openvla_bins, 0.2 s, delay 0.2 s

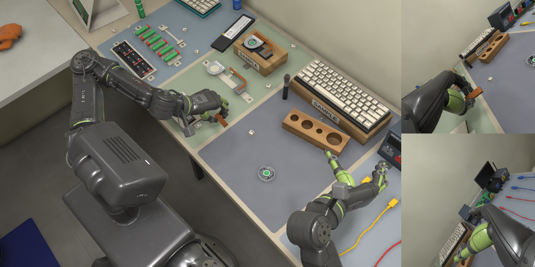R 340 60 844, 17 -70 70, 97 24 0, 96, tips 15 -12 123, 21 106 124, 4 106 125, -13 107 122, -28 104 102. L 55 -52 1198, 34 38 86, -81 58 6, 12, tips 16 -35 123, 23 -62 125, 7 -61 125, -10 -43 56, -22 -42 51. Base. Camera 1067, -12 -53 -84

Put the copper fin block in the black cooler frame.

128 128 128 128 128 128 255 128 128 128 128 128 128 128 128 128 128 128 128 128 128 128 103 108 148 118 113 129 0 128 128 128 128 128 128 128 128 128 128 128 128 128 128 128 128 128 128
